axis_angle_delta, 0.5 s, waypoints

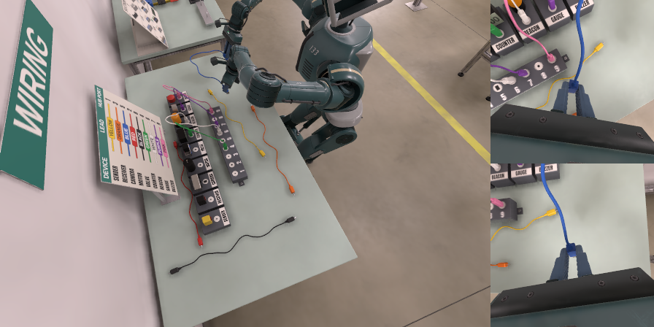R 493 -204 944, 38 23 -90, 51 -86 0, 15. L 474 40 955, 36 -13 -93, -32 -95 1, 15. Base. Camera 320 851 1740, 6 -47 -88, -100 -4 -5

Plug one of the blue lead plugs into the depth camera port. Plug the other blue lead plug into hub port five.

right position: -1.2 2.1 0.9; rotation: 0.24 -0.60 -0.76 21.7; gripper: 0.0
left position: 0.9 -0.8 1.1; rotation: -0.18 -0.79 0.59 17.4; gripper: 0.0
